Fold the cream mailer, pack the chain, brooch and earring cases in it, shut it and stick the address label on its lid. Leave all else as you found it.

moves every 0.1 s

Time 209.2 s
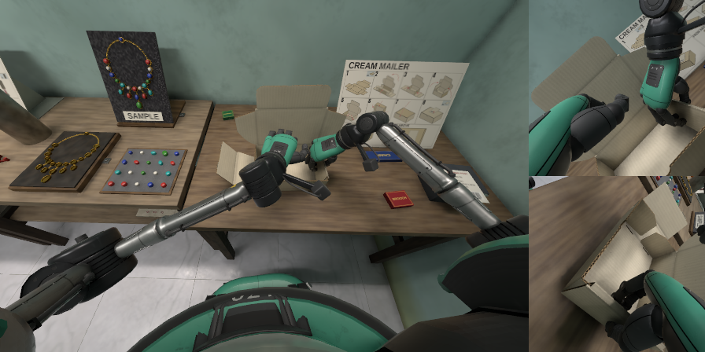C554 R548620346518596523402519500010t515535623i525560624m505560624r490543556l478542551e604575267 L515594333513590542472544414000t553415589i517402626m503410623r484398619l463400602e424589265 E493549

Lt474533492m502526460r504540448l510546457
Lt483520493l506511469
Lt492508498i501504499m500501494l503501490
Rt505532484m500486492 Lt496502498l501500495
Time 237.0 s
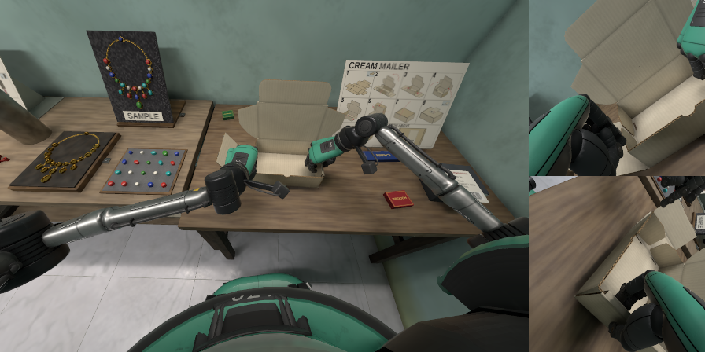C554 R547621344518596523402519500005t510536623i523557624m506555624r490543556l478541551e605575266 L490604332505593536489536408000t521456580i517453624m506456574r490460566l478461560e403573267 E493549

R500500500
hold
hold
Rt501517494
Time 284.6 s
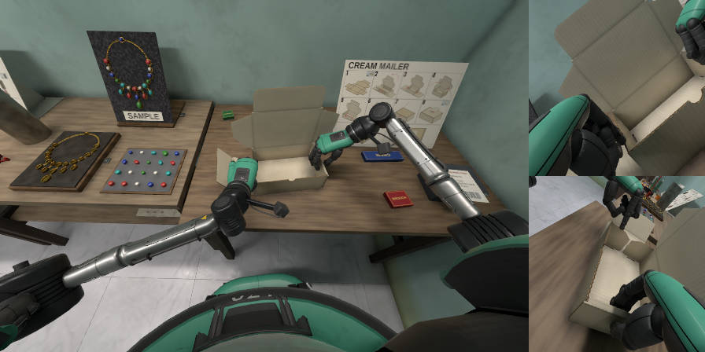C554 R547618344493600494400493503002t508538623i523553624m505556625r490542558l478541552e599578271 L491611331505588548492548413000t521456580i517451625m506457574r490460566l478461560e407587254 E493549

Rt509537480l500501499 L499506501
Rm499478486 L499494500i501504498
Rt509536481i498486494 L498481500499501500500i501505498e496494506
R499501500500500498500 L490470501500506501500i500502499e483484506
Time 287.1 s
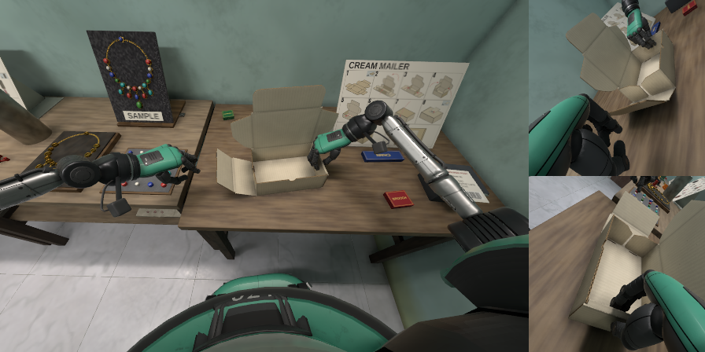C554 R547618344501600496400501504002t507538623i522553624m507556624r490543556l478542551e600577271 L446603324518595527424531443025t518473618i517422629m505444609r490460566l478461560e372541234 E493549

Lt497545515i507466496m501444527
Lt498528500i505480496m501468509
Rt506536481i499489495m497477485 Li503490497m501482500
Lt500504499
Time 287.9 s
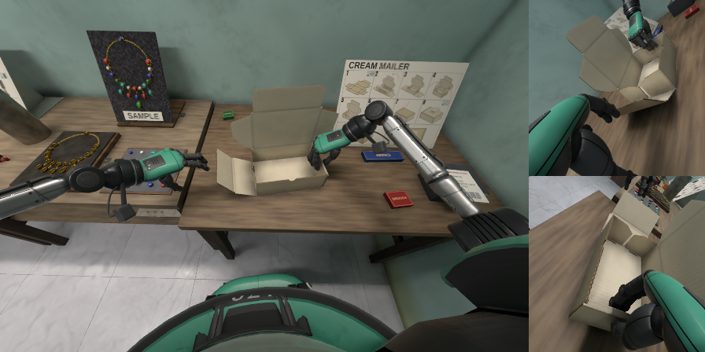C554 R547618344501600496400501504001t507538623i524553624m507556624r490543556l478542551e600577271 L447606325522593529425536444082t515502625i524405626m506405625r490460566l478461560e372542234 E493549

L503520504505499493500t500490500i500510500m500512500
L503520504505499494500t500489500i500511500m500512500e504518500
L504518504505500494500t500488500i500511500m500511500e506523499
L506512505504501496500t500491500i500504500m500505500
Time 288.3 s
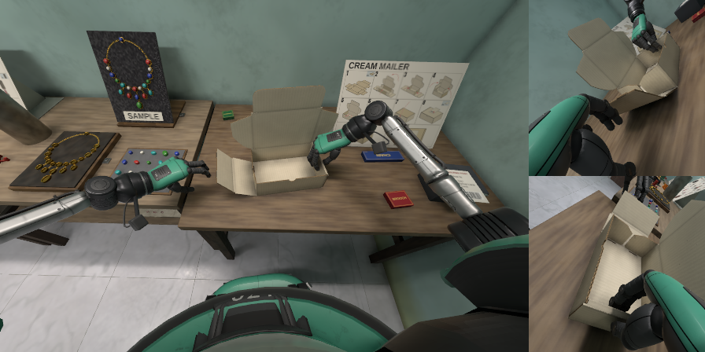C554 R547618344501600496400501504001t507538623i524553624m507556624r490543556l478542551e600577271 L449615327533587536430548447051t515487625i524421626m506421625r490460566l478461560e374550234 E493549

L509506504502502498500t500497500i500504500m500503500
L511502505501502499500t500502500i500501500
L511501505501502499500t500496499i500504499m500504499r500500499l500500499
L510501505501503498500t500499500i500501500m500501500r500499500
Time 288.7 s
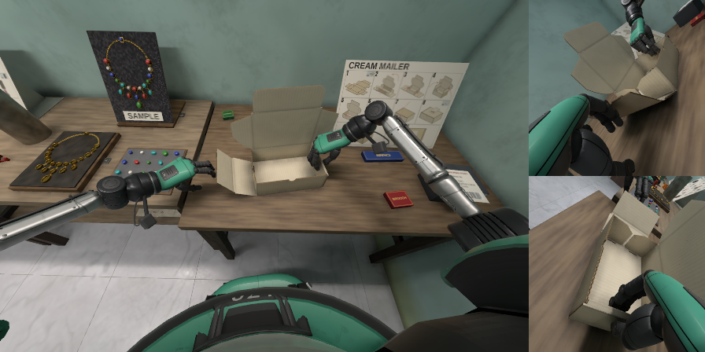C554 R547618344501600496400501504001t507538623i524553624m507556624r490543556l478542551e600577271 L453616329535586537429550450047t515485624i523423625m506424625r490460566l478461560e376555236 E493549

L511500504501503498500t500495500i500503500m500502500
L510497504501502499500t500500501i500499500m500499500l501500500
L509495503501502499500t500501500i500499500
L508494503501503499500t500501500r500501500
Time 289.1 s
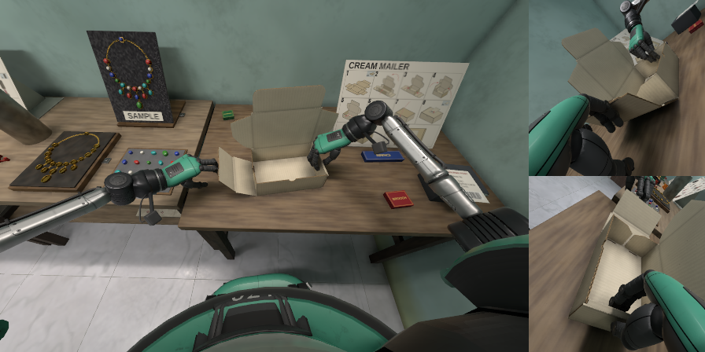C554 R547618344501600496400501504001t507538623i524553624m507556624r490543556l478542551e600577271 L457615330538585537429553453044t515483625i523424625m506424625r490459566l479461559e377558239 E493549

L508494502501503499500m500499500
L508493502501502498500
L508492502501502498500
L508493502501503499500
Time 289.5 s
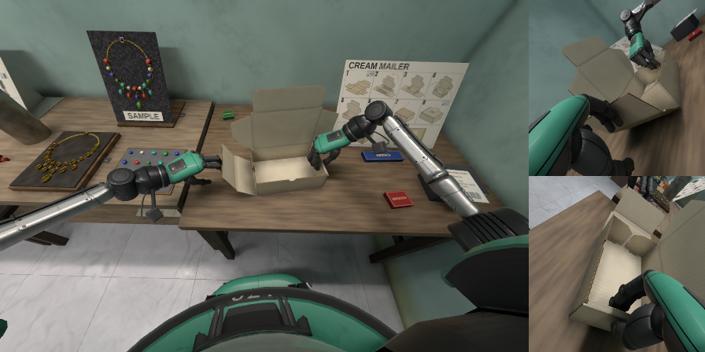C554 R547618344501600496400501504001t507538623i524553624m507556624r490543556l478542551e600577271 L461612331542583537428555457045t515483625i523423625m506423625r490460566l479461559e378559240 E493549

L508494502501503499500
L511494503501504497500
Ri497492497m497476484 L515494503502506496500
L516494503502508496500
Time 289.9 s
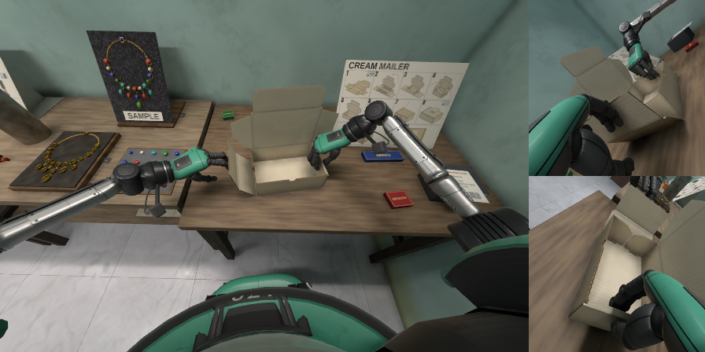C554 R547618344501600496400501504001t507538623i523553624m507556624r490543556l478542551e600577271 L467609332548580535428559464045t515483625i523423625m506423625r490460566l479461559e380562242 E493549

L516495503501508496500e507508511
L516494504501507497500
L516494504502507497500
L511496502
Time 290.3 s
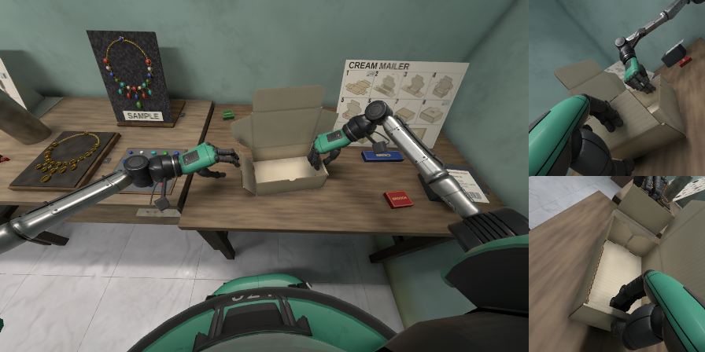C554 R547618344501600496400501504001t507538623i523553624m507556624r490543556l478542551e600577271 L473606333556577531427563473045t515483625i523424625m506423625r490460566l479461559e383565247 E493549

hold
hold
hold
L507501503500504499500i501499500
L515501505501508497500
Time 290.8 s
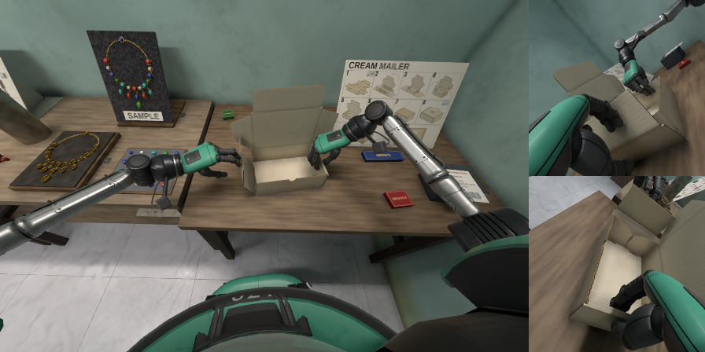C554 R547618344501600496400501504001t507538623i523553624m507556624r490543556l478542551e600577271 L475606334557577530427564475045t515483625i524424625m506423625r490460566l479461559e384566249 E493549

L519501505501508497500
L520502504500507498500
L520503504500505499500
L519503503500503499500
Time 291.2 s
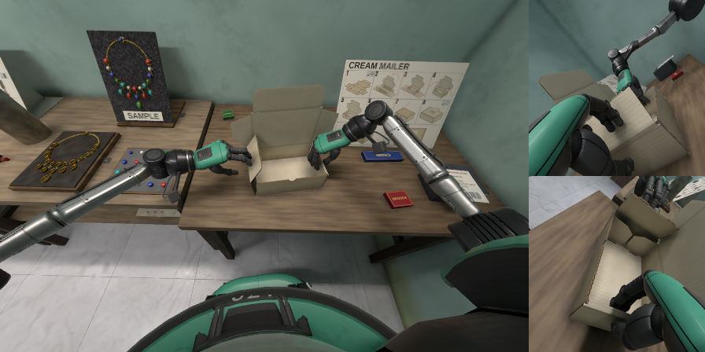C554 R547618344501600496400501504001t507538623i523553624m507556624r490543556l478542551e600577271 L482607335562574525427566483045t515483625i524423625m506423625r490460566l479461559e390571255 E493549

L519503502500502500500e510503511
L519504502500502500500e510502512
L516508504499503500500
L512511505498503500500i500499500
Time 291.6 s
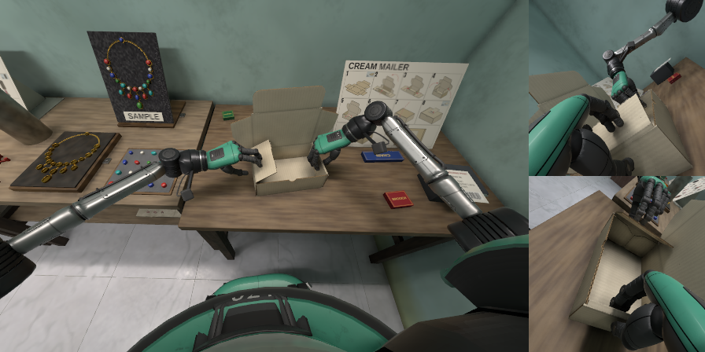C554 R547618344501600496400501504001t507538623i523553624m507556624r490543556l478542551e600577271 L490609336564574522427567485044t515483625i524424625m506423625r490460566l479461559e395573259 E493549

L507508504
R500503499m497475483 L503503502499500500500i499499500
hold
L500501500m500500501
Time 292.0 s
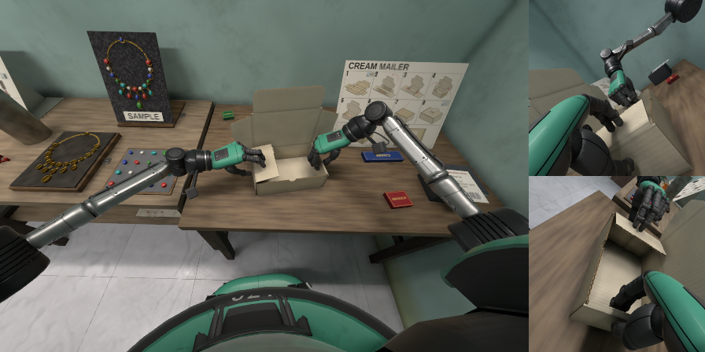C554 R547618344501600496400501504001t507538623i523553624m507556624r490543556l478542551e600577271 L492611337565574519427567486045t515483625i524423625m506423625r490460566l479461559e397574261 E493549

Li500501500
hold
hold
L503508504499500507500
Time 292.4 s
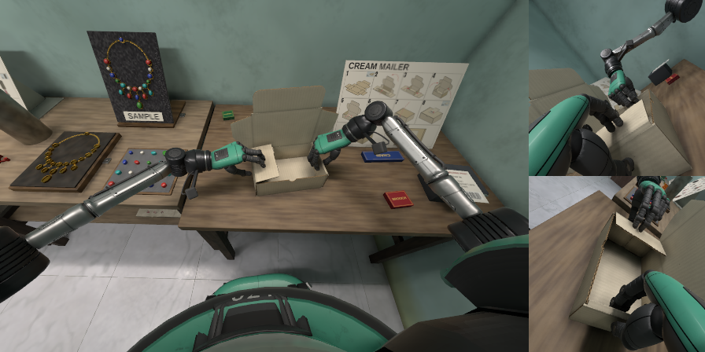C554 R547618344501600496400501504001t507538623i523553624m507556624r490543556l478542551e600577271 L492611337565574520427567486045t515483625i523423625m506423625r490460566l479461559e397574261 E493549

L505513507497500514500
L506513507498499517500
L505510505500499517500
L504507503501498517500
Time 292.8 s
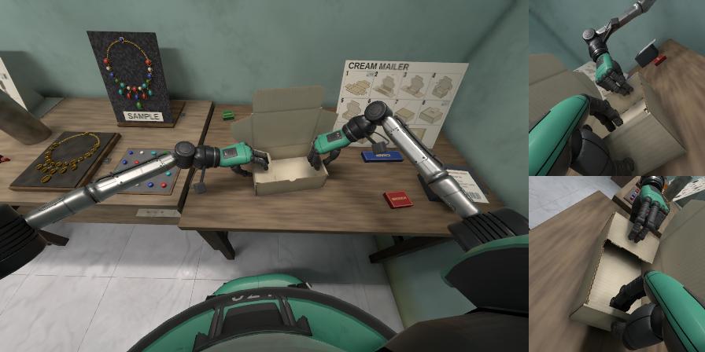C554 R547618344501600496400501504001t507538623i523553624m507556624r490543556l478542551e600577271 L494616340547587518415550484045t515483625i524423625m506423626r490460566l479461559e397567269 E493549

L504506502501498516500e500467523
L504505502501498516500e504465524
L504504502501499517500e508464524
L504504502500500517500e513465524
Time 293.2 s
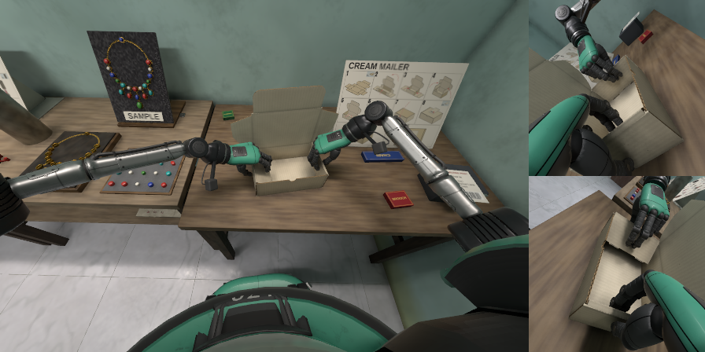C554 R547618344501600496400502504001t507538623i523553624m507556624r490543556l478542551e600577271 L494618341524595521406528482045t515483625i524423625m506423626r490460565l479461559e399552278 E493549

L504505502499500517500r499499502e517467523
L504505502499500517500e520471521
L504505502499500516500e521477518
Ri499492497m497475482 L502502502499499510500i501501501r500500501
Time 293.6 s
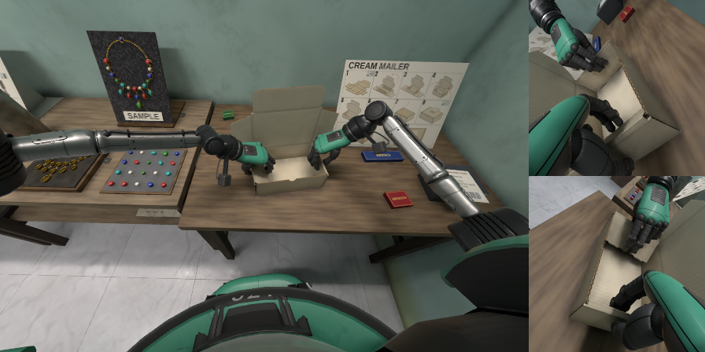C554 R547618344501600496400501504001t507538623i523553624m507556624r490543556l478542551e600577271 L495620341501598521402505481045t515483625i523423625m506423626r490460566l479461559e407540287 E493549

hold
hold
Li500502500
Lt500497500i499503500m500503500r500500499
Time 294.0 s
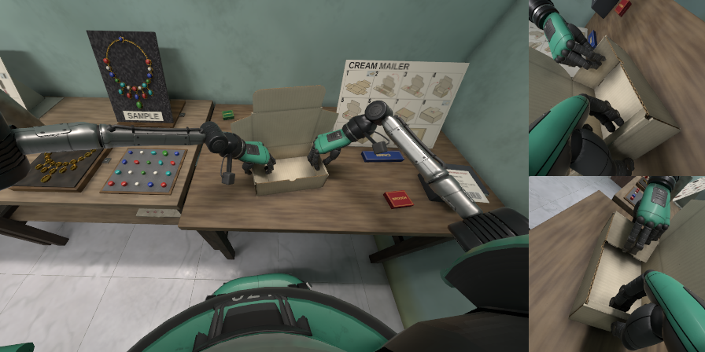C554 R547618344501600496400501504001t507538623i523553624m507556624r490543556l478542551e600577271 L495620342498598520402502480045t515483625i524423626m506423626r490460567l479461559e408539288 E493549

Lt500494500m500506500
Li499502500
Lt500499499i500503499m500501499
Lt501492498i500507498m500504498r500500499
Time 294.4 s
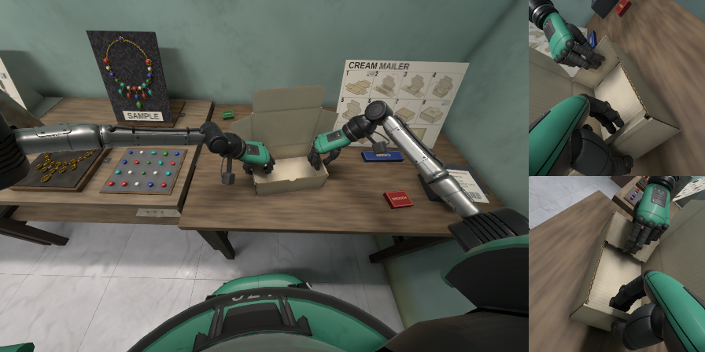C554 R547618344501600496400501504001t507538623i523553624m507556624r490543556l478542551e600577271 L495620342498598520402502480039t515480625i524425626m506426626r490460566l479461559e408539288 E493549

Lt501491498m500505498r500500498l500499498
Lt500490498i499506499m500505499r500500497
L500499500500501502500t500490499l500499498
L500499500500501503500t501489498i499504500m500503500r500499498
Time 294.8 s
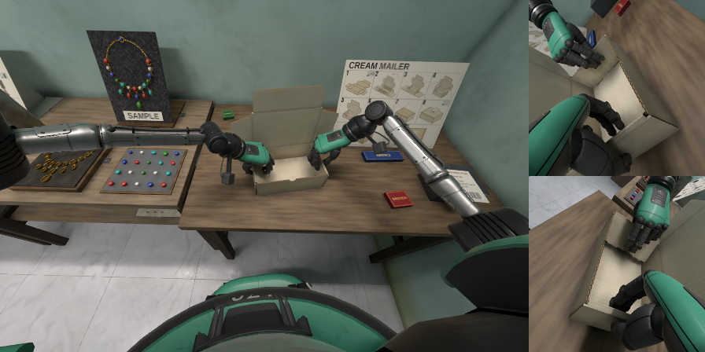C554 R547618344501600496400502504001t507538623i523553624m507556624r490543556l478542551e600577271 L494620342497598520402500481031t515476624i523430625m506431624r490460563l478460557e408539288 E493549

L499499500500500504500t501489498i500505500m500504500l500500499
L499499499500500504500t501487497i500507499m500505499r500499499
L498499499500500504500t501487497i500507498m500506498r500500499l501500499
L498499500499500504500t500486497i499508499m499507498
